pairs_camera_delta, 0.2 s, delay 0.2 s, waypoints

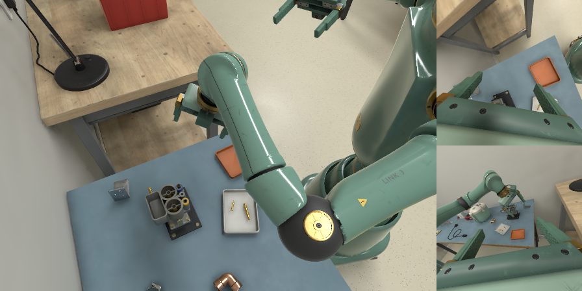R 194 -297 666, -66 73 -17, -68 -50 53, 110. L -44 -51 675, -25 36 90, 93 35 12, 110. Camera 695, 1 -58 -81

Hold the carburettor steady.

R: position x=+0 y=+0 z=+0 rotation rx=+0.0 ry=-0.1 rz=+0.0 | L: position x=-20 y=+58 z=+8 rotation rx=-21.7 ry=+2.9 rz=+9.0
